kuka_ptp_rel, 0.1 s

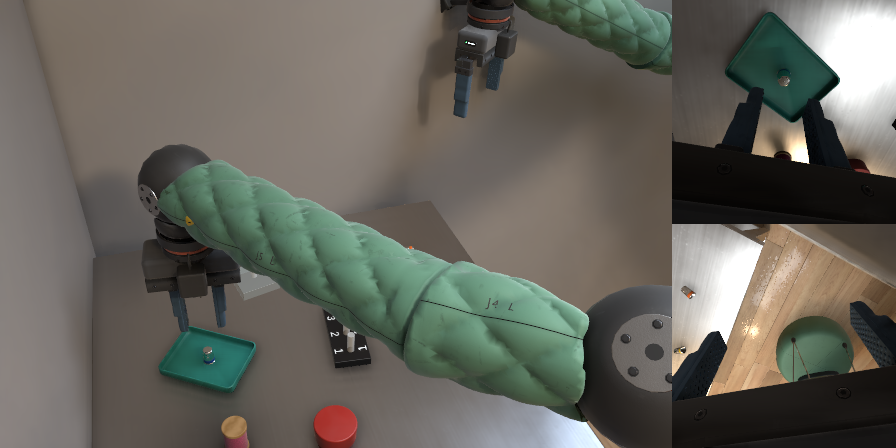R joints 38 9 -44 97 35 -116 51, 738 46 217, 0 0 -100, 0 -100 0, 110. L joints 38 44 -35 67 53 -87 -39, 851 590 86, 0 0 -100, -71 -71 0, 36. Torso joints 856. Camera 362 983 697, 46 -65 -60, -82 -58 0

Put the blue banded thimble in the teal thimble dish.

L: PTP_REL {A1 0.24, A2 0.43, A3 0.29, A4 0.93, A5 0.26, A6 -0.97, A7 0.33}
